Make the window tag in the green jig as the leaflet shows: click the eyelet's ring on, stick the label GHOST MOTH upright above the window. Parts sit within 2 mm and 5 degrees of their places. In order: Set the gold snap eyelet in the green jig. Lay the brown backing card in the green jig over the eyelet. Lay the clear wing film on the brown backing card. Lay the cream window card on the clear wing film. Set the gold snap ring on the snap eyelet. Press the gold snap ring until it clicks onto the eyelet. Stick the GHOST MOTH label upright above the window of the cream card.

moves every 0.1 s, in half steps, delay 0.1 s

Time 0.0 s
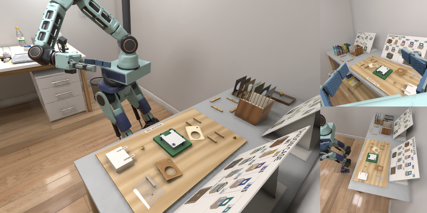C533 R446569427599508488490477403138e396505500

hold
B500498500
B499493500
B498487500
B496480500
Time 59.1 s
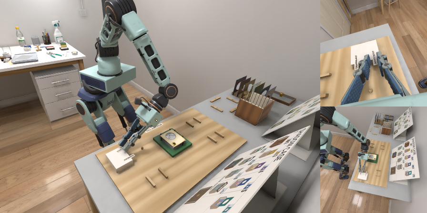C533 R475632382442564449434501575012e465517438

hold
hold
hold
R500490500
R506480502
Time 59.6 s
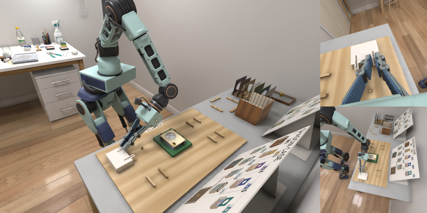C533 R475632382443564449434501575012e465516438

R533472512
R566472522
R590476530
R599484533
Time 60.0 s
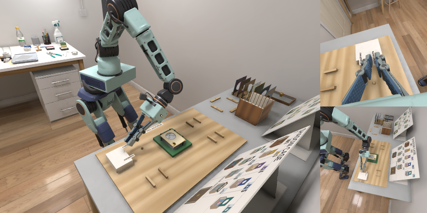C533 R485626385443564449434501575012e470516441

R605490535500500500500
R605496533e553538512
R605500533502498498500e555544512
R603504533e557546518
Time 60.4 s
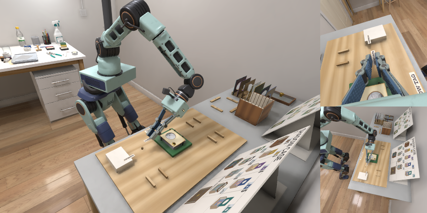C533 R507624393443564449434501575012e482524445

R601508533e562554522
R590514530
R564518522
R535518512
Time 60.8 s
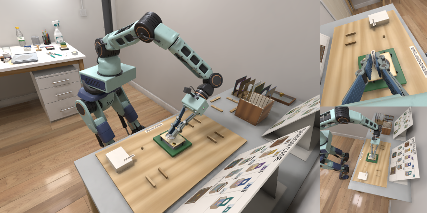C533 R528626400443565450434501575012e494535449

R514512501
hold
R500500500
hold
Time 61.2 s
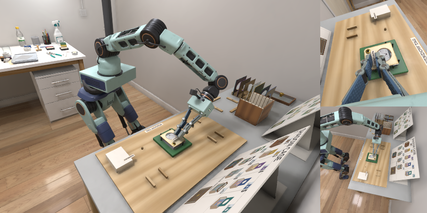C533 R531628401443565449434501575012e496537450

hold
R500504500
R500508500498500502500
R500508500
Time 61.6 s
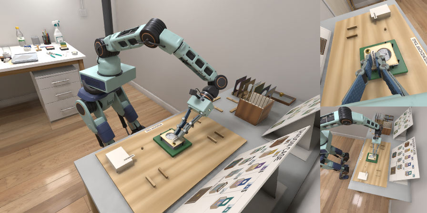C533 R531629401444565449434501575012e496538450

R502506500
R500504500
hold
hold
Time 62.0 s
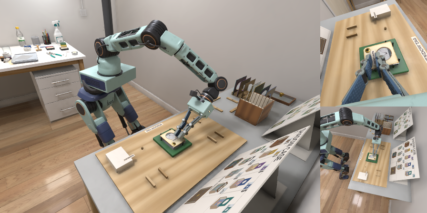C533 R531630401443564448434501575012e497539450

hold
R500500500500500500507
hold
hold
hold
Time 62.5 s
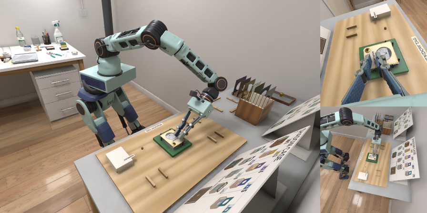C533 R531630401443564448434501575019e497539450

R500498500
R500494500
R500492500
hold
